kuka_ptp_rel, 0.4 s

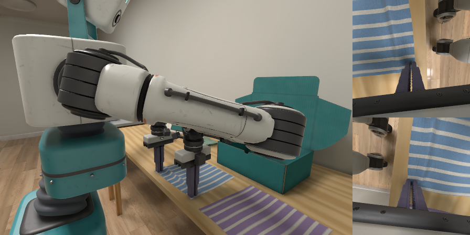R joints 73 33 -96 114 -109 82 -11, 360 -98 13, 0 0 -100, 100 8 0, 6. L joints 71 38 -95 121 -111 83 0, 340 125 13, 0 0 -100, -100 -9 0, 5. Torso joints 374. Base. Camera 3 -558 405, 52 83 -20, 85 -53 0

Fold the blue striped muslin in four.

R: PTP_REL {A1 -0.03, A2 -0.19, A3 0.07, A4 -0.84, A5 0.18, A6 -0.17, A7 -0.65}
R: GRIP(3.8)
L: PTP_REL {A1 0.12, A2 0.01, A3 0.13, A4 -0.73, A5 0.35, A6 -0.14, A7 -0.84}
L: GRIP(2.1)
